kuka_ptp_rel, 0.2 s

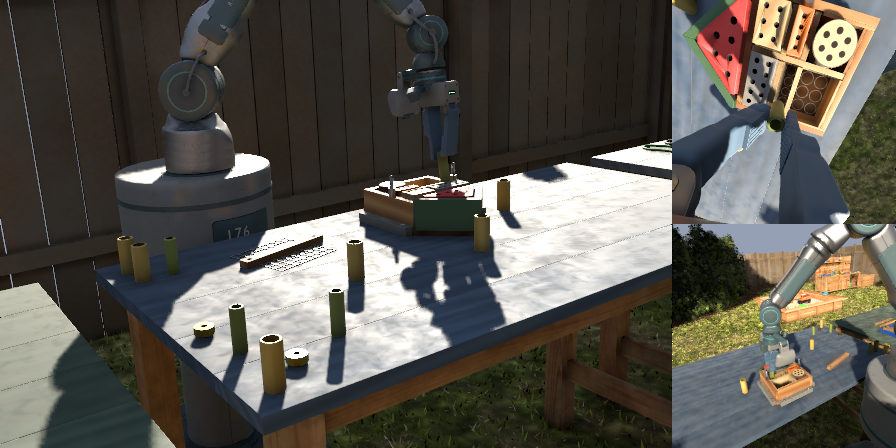R joints -43 28 111 -11 37 -25, 429 337 891, 14 -4 -99, -97 21 -14, 19. Torso joints 126. Base. Camera 1367 -916 1191, -68 68 -28, 71 70 -5

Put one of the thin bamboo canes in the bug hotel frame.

PTP_REL {A1 -0.06, A2 0.28, A3 0.10, A4 -0.10, A5 -0.36, A6 0.18}
GRIP(0.0)
